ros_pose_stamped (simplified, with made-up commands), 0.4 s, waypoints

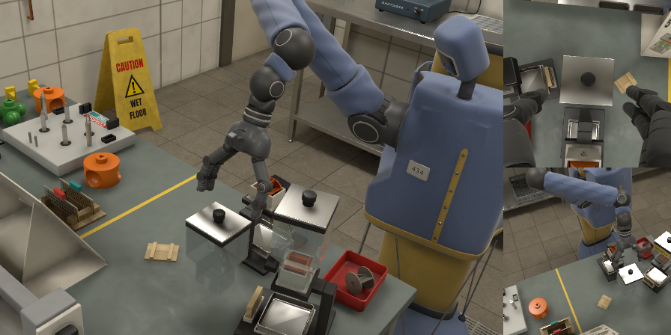R 737 -327 234, 35 -6 -94, -13 -99 1, 125, tips 0 -75 177, 15 73 178, -15 73 179. Base. Camera 1635 217 975, -74 -41 -53, -53 85 8
pose: {position: {x: 0.7366, y: -0.3270, z: 0.2340}, orientation: {x: 0.982, y: -0.062, z: 0.179, w: 0.018}}
gripper: {position: 0.1248}
thumb: {thumb_x: 0.0000, thumb_y: -0.0746, thumb_z: 0.1769}
index: {index_x: 0.0152, index_y: 0.0727, index_z: 0.1783}
middle: {middle_x: -0.0152, middle_y: 0.0727, middle_z: 0.1787}
base: {forward: 0.0000, left: 0.0000, turn_left: 0.000}

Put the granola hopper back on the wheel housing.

pose: {position: {x: 0.7692, y: -0.3300, z: 0.1520}, orientation: {x: 0.981, y: -0.063, z: 0.181, w: 0.015}}
gripper: {position: 0.1245}
thumb: {thumb_x: 0.0000, thumb_y: -0.0740, thumb_z: 0.1768}
index: {index_x: 0.0152, index_y: 0.0730, index_z: 0.1782}
middle: {middle_x: -0.0152, middle_y: 0.0731, middle_z: 0.1786}
base: {forward: -0.0001, left: 0.0000, turn_left: 0.000}
